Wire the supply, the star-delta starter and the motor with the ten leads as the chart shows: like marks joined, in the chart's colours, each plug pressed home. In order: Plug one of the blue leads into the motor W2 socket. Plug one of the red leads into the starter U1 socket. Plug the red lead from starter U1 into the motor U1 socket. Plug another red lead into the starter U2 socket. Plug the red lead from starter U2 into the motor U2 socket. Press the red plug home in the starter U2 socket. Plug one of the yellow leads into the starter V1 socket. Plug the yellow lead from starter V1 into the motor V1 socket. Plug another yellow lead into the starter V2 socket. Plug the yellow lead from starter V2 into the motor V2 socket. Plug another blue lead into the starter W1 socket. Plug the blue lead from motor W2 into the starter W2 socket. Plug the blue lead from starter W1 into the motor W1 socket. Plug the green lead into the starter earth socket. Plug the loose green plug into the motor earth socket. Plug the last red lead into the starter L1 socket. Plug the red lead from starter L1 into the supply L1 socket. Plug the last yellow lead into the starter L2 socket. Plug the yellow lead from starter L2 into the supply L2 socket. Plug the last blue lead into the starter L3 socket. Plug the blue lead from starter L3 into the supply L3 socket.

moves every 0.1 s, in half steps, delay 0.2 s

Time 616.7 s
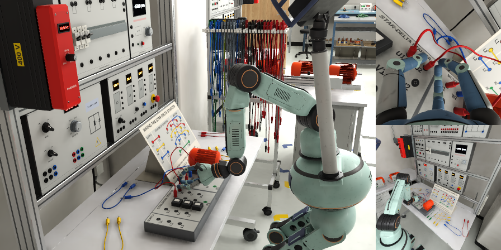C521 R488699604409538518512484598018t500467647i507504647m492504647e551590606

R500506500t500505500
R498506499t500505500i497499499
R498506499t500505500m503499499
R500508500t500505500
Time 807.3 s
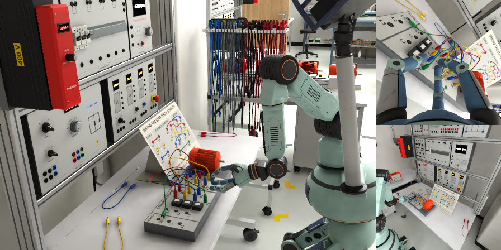C521 R520683574410538521511471595018t500466646i507504647m491504646e579574576

R478460468545446476500
R478462468543442482500
R476466470542440485500
R473470471543440490500
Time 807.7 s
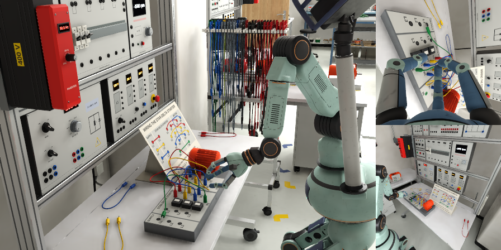C521 R516674566414552505470443576018t500467646i507504647m491505646e590561587

R471472472543440494500
R468476476545440495500
R465478479547442497500
R461482482546442499500
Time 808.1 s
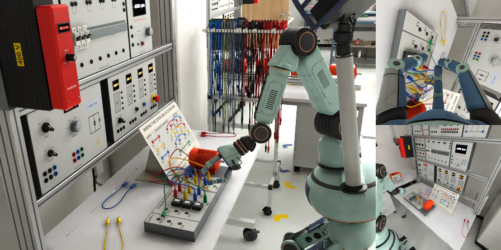C521 R511667559421559486440427533019t500467646i507504647m491505646e596556595

R457486483546442499500
R454492486548442500500
R453496488546442501500
R452500492544440500500
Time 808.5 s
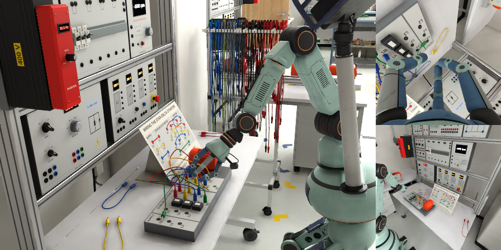C521 R503664554430567475437426477019t500467646i507504647m491505646e596556597

R453504496542442500500
R456508500539442501500
R459512498537440503500
R461518499535438502500
